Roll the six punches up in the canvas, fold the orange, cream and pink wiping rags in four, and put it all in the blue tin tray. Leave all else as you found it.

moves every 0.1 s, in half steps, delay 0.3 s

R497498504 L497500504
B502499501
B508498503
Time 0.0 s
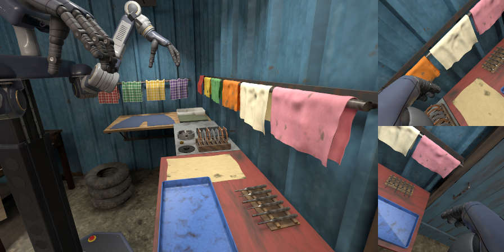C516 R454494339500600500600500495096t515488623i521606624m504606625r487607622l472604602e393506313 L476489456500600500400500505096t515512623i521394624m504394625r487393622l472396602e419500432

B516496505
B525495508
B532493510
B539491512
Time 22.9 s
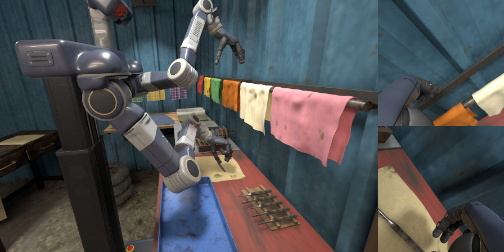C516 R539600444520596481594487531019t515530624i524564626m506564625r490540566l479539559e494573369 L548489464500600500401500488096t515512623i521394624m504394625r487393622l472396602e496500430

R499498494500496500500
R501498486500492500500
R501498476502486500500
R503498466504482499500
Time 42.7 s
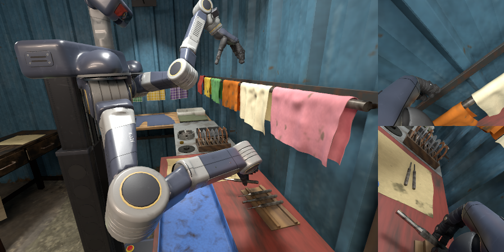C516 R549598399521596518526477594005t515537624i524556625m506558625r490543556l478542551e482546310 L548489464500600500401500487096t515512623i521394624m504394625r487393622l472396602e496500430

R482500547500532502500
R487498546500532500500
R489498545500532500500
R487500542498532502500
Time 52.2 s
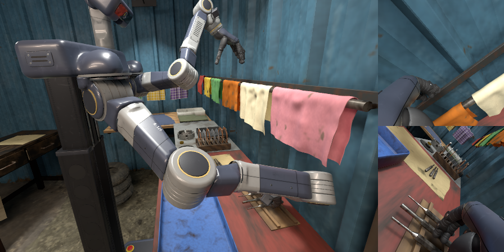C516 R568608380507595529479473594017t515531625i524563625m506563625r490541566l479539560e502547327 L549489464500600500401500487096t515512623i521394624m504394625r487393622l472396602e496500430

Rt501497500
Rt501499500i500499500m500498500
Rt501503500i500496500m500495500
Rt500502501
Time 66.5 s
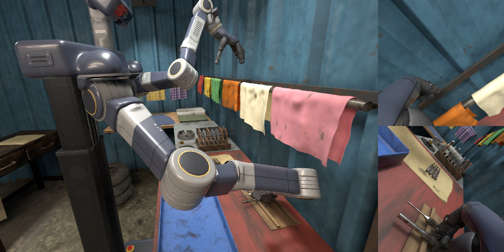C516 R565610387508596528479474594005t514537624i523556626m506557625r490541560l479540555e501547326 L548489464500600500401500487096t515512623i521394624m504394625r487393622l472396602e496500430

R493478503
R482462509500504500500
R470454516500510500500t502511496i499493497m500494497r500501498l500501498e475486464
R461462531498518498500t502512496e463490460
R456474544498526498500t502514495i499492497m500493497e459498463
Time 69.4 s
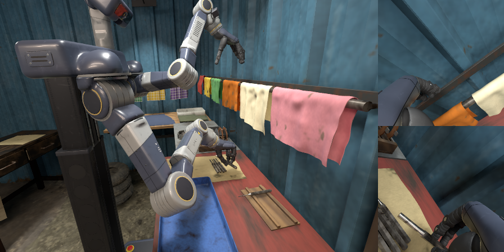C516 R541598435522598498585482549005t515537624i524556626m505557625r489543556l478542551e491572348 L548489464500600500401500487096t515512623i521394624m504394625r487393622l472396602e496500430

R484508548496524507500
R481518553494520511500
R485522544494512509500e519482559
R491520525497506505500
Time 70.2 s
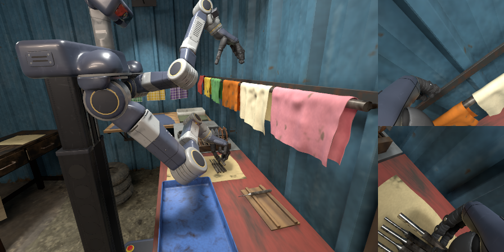C516 R537604452510598486598493519005t515537624i524556626m505557625r489543556l478542551e499568376 L548489464500600500401500487096t515512623i521394624m504394625r487393622l472396602e496500430

Rt502516494i497490496
R498502500
R500506500500498502500
R500516500499498504500
R500520498499498504500
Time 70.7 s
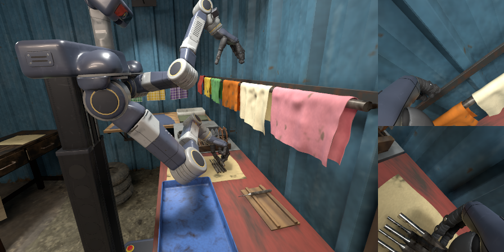C516 R536604452510599486598493519005t515537624i524556626m505557625r489543556l478542551e499569376 L548489464500600500401500487096t515512623i521394624m504394625r487393622l472396602e496500430

R500516500499496504500
R500510500
hold
hold
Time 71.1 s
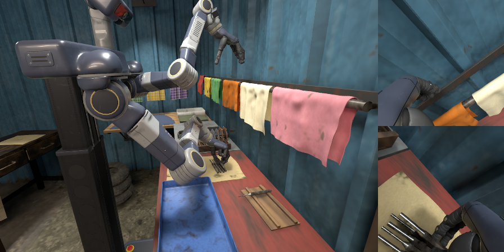C516 R537608452508599485598496521005t514537624i523556626m505557625r489543556l478542551e498569376 L548489464500600500401500487096t515512623i521394624m504394625r487393622l472396602e496500430

hold
Rt501512496i499493498m500494498
Rt500504499i500498499m500498499
Rt500499500i500501500m500501500
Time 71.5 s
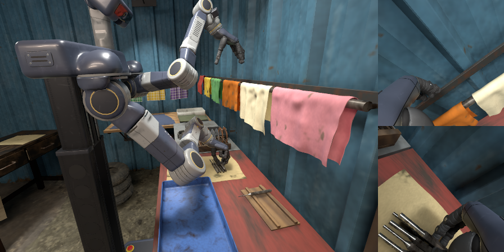C516 R537609452507599486598496522005t514536624i523555625m505557625r489543556l478542551e498569375 L548489464500600500401500488096t515512623i521394624m504394625r487393622l472396602e496500430

Rt500498500i500503500m500502500
Rt501497500i500504500m500503500
Ri500504500m500504500
Rt500497500i500503500m500502500
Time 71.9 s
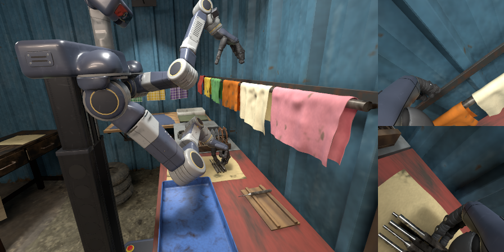C516 R537609452507599486598496522008t514534624i523556625m506558625r489543556l478542551e498569375 L548489464500600500401500487096t515512623i521394624m504394625r487393622l472396602e496500430

Rt500498500
Rt500499500
hold
Ri499501500
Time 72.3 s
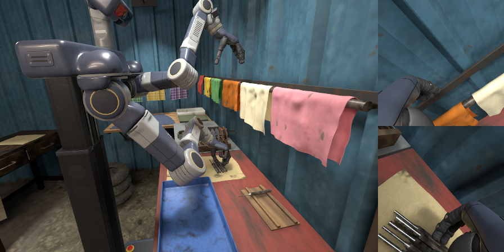C516 R537609452507599486598496522015t514532624i523561625m506561625r489543556l478542551e498569375 L548489464500600500401500487096t515512623i521394624m504394625r487393622l472396602e496500430

hold
hold
R498502500
hold
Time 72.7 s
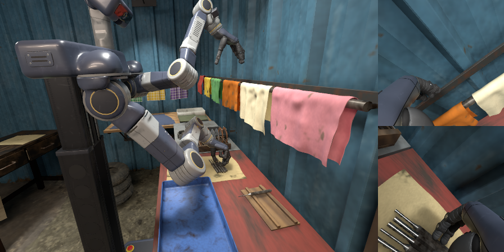C516 R537609452507599486598496522015t514531624i523561625m506561625r489543556l478542551e498569375 L548489464500600500401500487096t515512623i521394624m504394625r487393622l472396602e496500430

R498494500i501500501
R498484498
R500468492500498498500i501501500r500499501l500499501
R502456482501494494500i500502499m500502500r500500503l500500503
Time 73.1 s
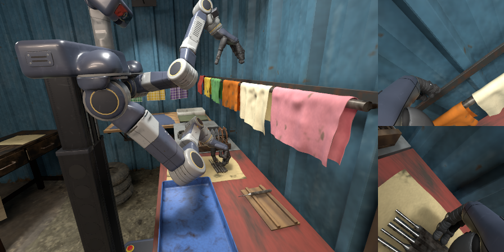C516 R537609452507599486598496522015t514531624i522561625m506561625r489543556l478542551e498569376 L548489464500600500401500487096t515512623i521394624m504394625r487393622l472396602e496500430

R504460472502490490500t501499500r500499504l501498505
R505470464504486489500i500501500m501502500r501497504l501499503e494504448
R504480468504488489500r500498506l501498505
R500488480502492492500r500499505
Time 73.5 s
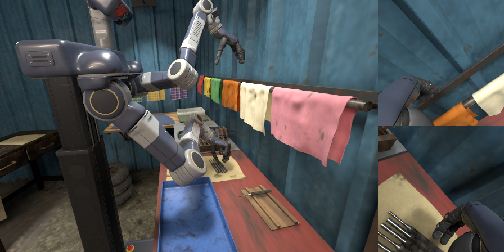C516 R537603450509599486597494524016t514531624i523562625m506561625r490542557l478541552e499569374 L548489464500600500401500487096t515512623i521394624m504394625r487393622l472396602e496500430

R498494491l500499504
R498498498r500500502
hold
Rl501500500
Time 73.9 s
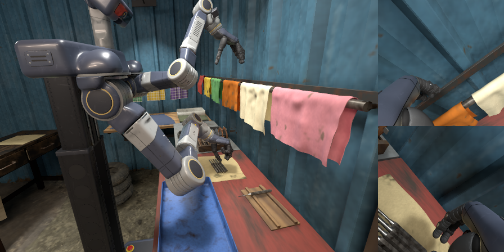C516 R539598444518598490594486532018t515530624i523563625m507563625r490540564l479539558e497570364 L548489464500600500401500488096t515512623i521394624m504394625r487393622l472396602e496500430

hold
R498498498500496500500
R499498494500494498500
R501500486500488498500
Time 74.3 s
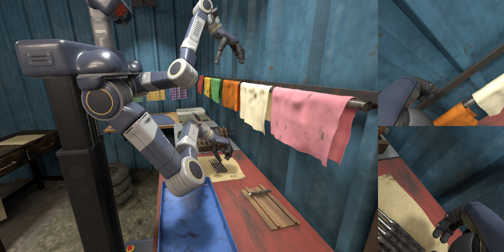C516 R539598444518598490594486532018t515530624i523563625m507563625r490540566l479539560e497570364 L548489464500600500401500487096t515512623i521394624m504394625r487393622l472396602e496500430

R502500478502480498500
R502500472503474496500
R502498468503470495500
R504498468503470496500e478496436
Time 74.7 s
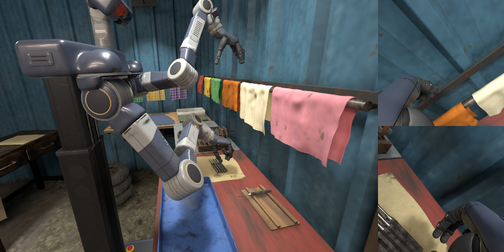C516 R539598441520598492590485541018t515530624i523563625m507563625r490540566l479539560e494571358 L548489464500600500401500488096t515512623i521394624m504394625r487393622l472396602e496500430

R504498468503470496500e484488436
R506498469503468496500
R507500467503468496500
R507500467503470496500
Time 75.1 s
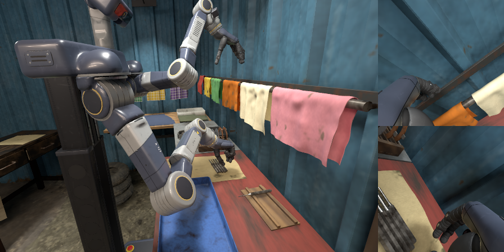C516 R540598435524597498580482557018t515530624i523563625m507563625r490540566l479539560e490572348 L548489464500600500401500488096t515512623i521394624m504394625r487393622l472396602e496500430

R507498467501470496500
R507498467501468496500
R509500467502468498500
R509500467502468498500
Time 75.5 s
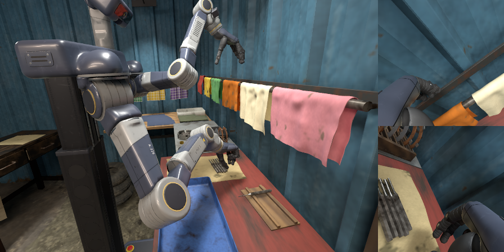C516 R542598428526596506563478574018t515530624i523563625m507563625r490540566l479539560e487567334 L548489464500600500401500487096t515512623i521394624m504394625r487393622l472396602e496500430

R509500467502470498500
R508500471502472498500e541392461
R507500475502476500500e545390479
R507498477502480500500e537406491
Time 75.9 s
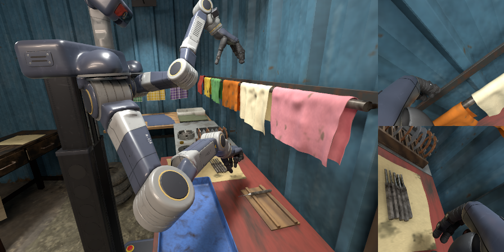C516 R544598421526596514543476587018t515530624i523563625m507563625r490540566l479539560e489553320 L548489464500600500401500487096t515512623i521394624m504394625r487393622l472396602e496500430

R511500474500482500500e517444495
R513500474500480500500e495492493
R511498476500478500500
R516500473502474500500
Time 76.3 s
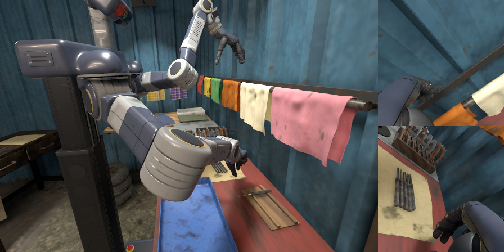C516 R548599413523595519526475593018t515530624i523563625m507563625r490540566l479539560e497529314 L548489464500600500401500487096t515512623i521394624m504394625r487393622l472396602e496500430

R524504464500470502500
R529506459500468502500
R533508460500468502500
R537514460500468502500e532508533
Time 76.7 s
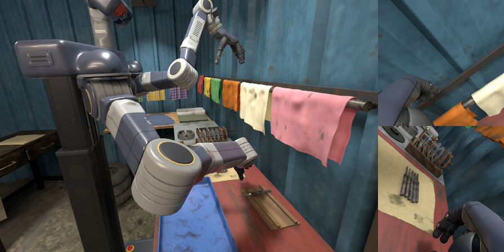C516 R551599408520595523511474596018t515530624i523563625m507563625r490540566l479539560e493536313 L548489463500600500401500488096t515512623i521394624m504394625r487393622l472396602e496500430

R541516461499468504500
R539524469499476504500
R534536482500486502500
R522536492498492500500
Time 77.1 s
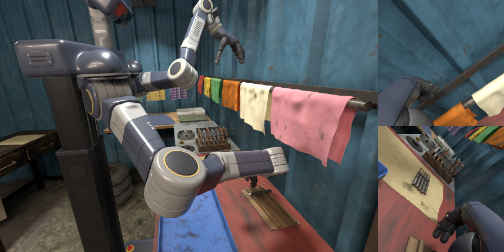C516 R559601398512595527488474596018t515530624i523563625m507563625r490540566l479539560e495543318 L548489464500600500401500487096t515512623i521394624m504394625r487393622l472396602e496500430

R508528500
R500516502
hold
hold
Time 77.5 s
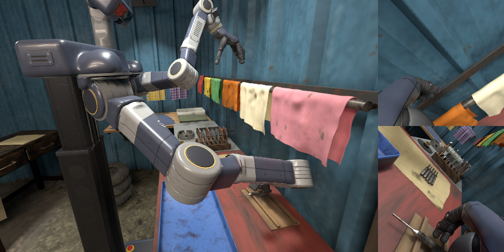C516 R565608395508596529478474594018t515530624i523563625m507563625r490540566l479539560e503545327 L549489464500600500401500487096t515512623i521394624m504394625r487393622l472396602e496500430

hold
Rt500500501i500498500m500498500
Rt500503501i500495500m500495500
hold
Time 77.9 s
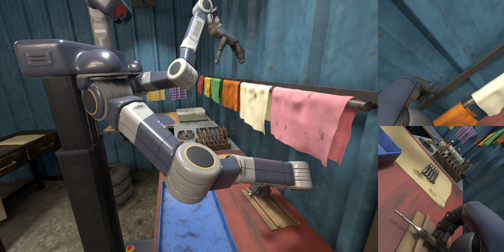C516 R566609395508596528478474594017t515532624i523563625m507563625r490540566l479539560e503545329 L548489463500600500401500488096t515512623i521394624m504394625r487393622l472396602e496500430

Rt500505500i500495500m500495500
Rt500505500i500495500m500495500
Rt501502499i500499499m500499499
Rt501508497i499496498m499497498r500500499l500500499
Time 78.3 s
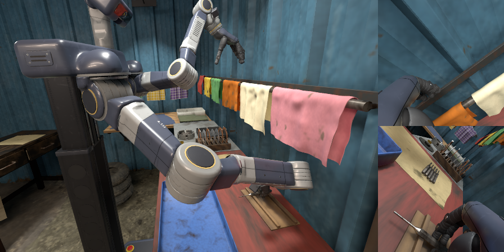C516 R566609395508596528478474594009t515535625i523559626m507559625r490540566l479539560e503545328 L548489463500600500401500488096t515512623i521394624m504394625r487393622l472396602e496500430

Rt502515494i499494497m499494496r500500497l500500497
Rt502517494i499492497m499492497l501500497
Rr500500497
Ri498492497r500500497l501501497
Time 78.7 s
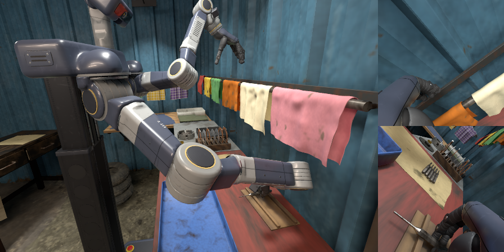C516 R566609395508596528478474594007t514536624i523558625m506558625r490540565l479539559e503545329 L548489464500600500401500487096t515512623i521394624m504394625r487393622l472396602e496500430

Rt502515495
Rr500500497
Rm500493496r500501497l500500498
Re499510506
Rr500501498l500500498e492526511
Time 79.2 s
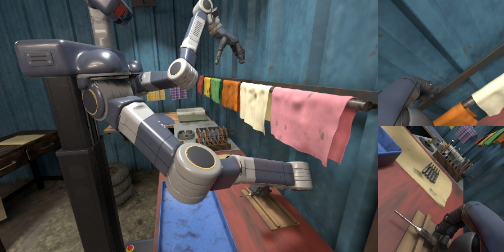C516 R566610395508596528478474594005t514537624i523557625m506558625r490540560l479540554e503545329 L548489464500600500401500487096t515512623i521394624m504394625r487393622l472396602e496500430

Re489536516
Rt502513496i499493498m499493498r500501498l500501499e488536520
Rt502512496m499494498l500501499e489536524
R498500502t502510497i499494498e491534525
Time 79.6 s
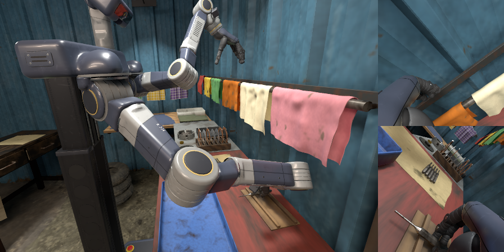C516 R566610395508596528478474594005t514537624i523557625m506558624r490541558l479540552e501550330 L548489464500600500401500488096t515512623i521394624m504394625r487393622l472396602e496500430

Rt502511496m500494497r499501499l500501499e491532527
Rt502513495i499493497m500493496e492530529
Rt502515495i499492497r499502499e494526529
Rt502513495i499493497m500493497e494524531
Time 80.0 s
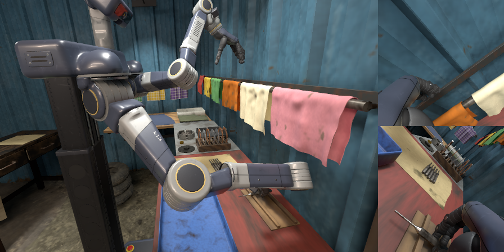C516 R565610395508596528478474594005t514537624i523557625m506558625r490542556l478541551e498558335 L548489464500600500401500487096t515512623i521394624m504394625r487393622l472396602e496500430

R498498502t502514495i498492497r500501500e496522532
R496490501e498514520
R494480501500502500500t502509497i499495498m499495498e496508507
R485464505500506500500
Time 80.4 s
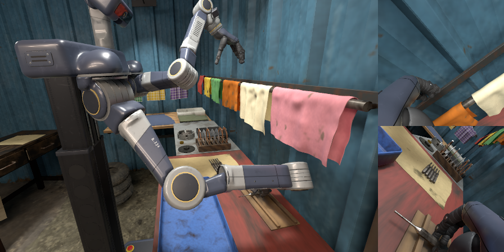C516 R565610395508596528478474594005t514537624i524557625m506558625r489543555l478542551e497562339 L548489464500600500401500487096t515512623i521394624m504394625r487393622l472396602e496500430

R473456513500510500500
R462462527498518498500t501510497i499494498m500494498
R456472538498526498500t502512496i499493498m500493497
R454480544498530498500t502514496i499492498
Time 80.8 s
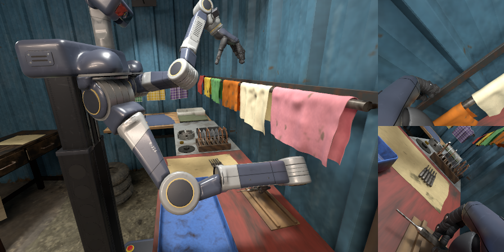C516 R563604395508596528481474595006t515537624i523557625m506558625r490543556l478542551e494566341 L549489464500600500401500488096t515512623i521394624m504394625r487393622l472396602e496500430

R458484545500530500500t502515495
R463488543500530500500i498492497m499493497
R467492542498528500500
R469494541498530500500
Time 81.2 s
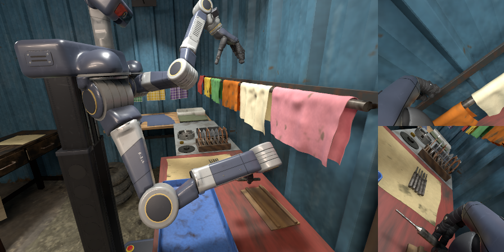C516 R555599403515596524500475597005t515537624i524557625m506557625r490543556l478542551e482574341 L548489464500600500401500488096t515512623i521394624m504394625r487393622l472396602e496500430

R474496540500530500500
R478496536500530500500
R483498535498530500500
R485500532498530500500
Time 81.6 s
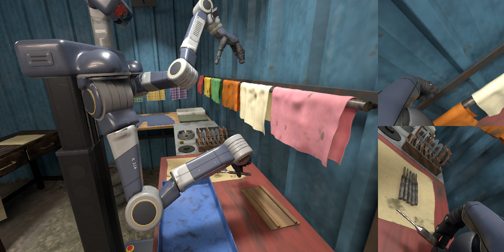C516 R548598412520596520522476595005t515537624i523557625m505557625r490543556l478542551e471581347 L548489464500600500401500487096t515512623i521394624m504394625r487393622l472396602e496500430

R486500530500530502500
R486500530500530502500
R486500530498530502500
R488500530498530502500
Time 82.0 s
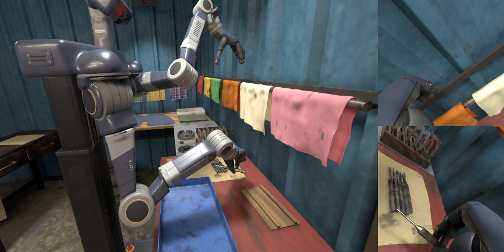C516 R545598419523596514543477587005t515537624i523557625m505557625r490543556l478542551e463585354 L548489464500600500401500487096t515512623i521394624m504394625r487393622l472396602e496500430

R488500528500530502500
R488500528500530502500
R488500528498530502500
R488500528498530502500t501515495
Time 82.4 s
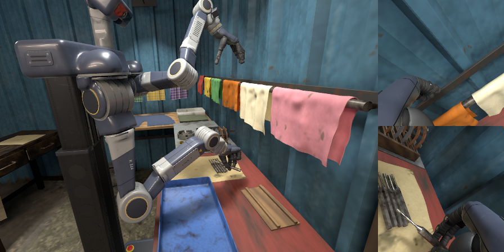C516 R543598425524597507562479575005t515537624i523557625m505557625r490543556l478542551e459586359 L548489464500600500401500487096t515512623i521394624m504394625r487393622l472396602e496500430

R490500529500530502500
R490502531500530502500
R490502531498530502500
R490500531498530502500
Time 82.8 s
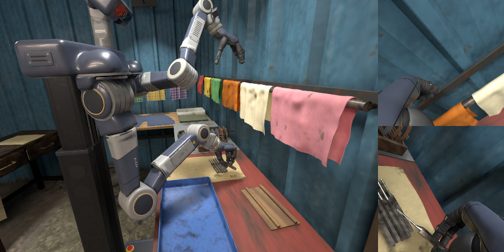C516 R540599431523597501578481560005t514537624i523557625m505557625r490543556l478542551e461586361 L548489464500600500401500487096t515512623i521394624m504394625r487393622l472396602e496500430

R490502531499530504500
R487504534499530506500
R486506540497528505500
R484512548494520507500e560474547
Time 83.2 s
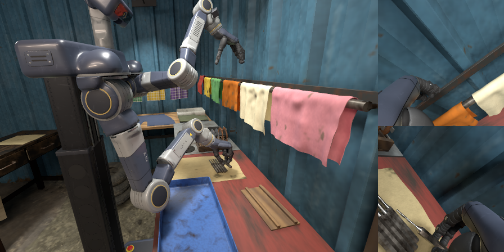C516 R538599438520598494591483538005t514537624i523557625m505557625r490543556l478542551e473584365 L548489464500600500401500487096t515512623i521394624m504394625r487393622l472396602e496500430

R481518551494512511500
R487520536494506509500
R492518519497502505500
R495510505
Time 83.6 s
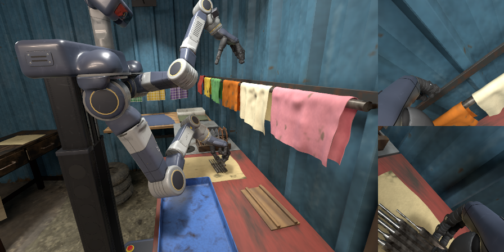C516 R536602446514598488596489524005t514537624i523557625m505557625r490543556l478542551e482580372 L548489464500600500401500487096t515512623i521394624m504394625r487393622l472396602e496500430

hold
hold
hold
R500502502
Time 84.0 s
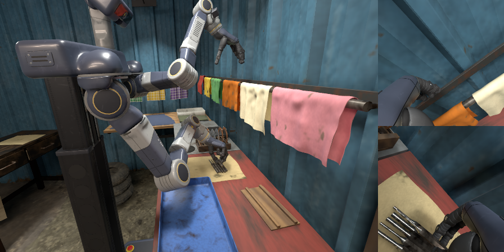C516 R534605450510598486597493522005t514537624i523557625m505557625r490543556l478542551e486578377 L548489464500600500401500487096t515512623i521394624m504394625r487393622l472396602e496500430

R502506502500498502500
R504514501499496504500
R504518499499496504500
R504516499499496504500
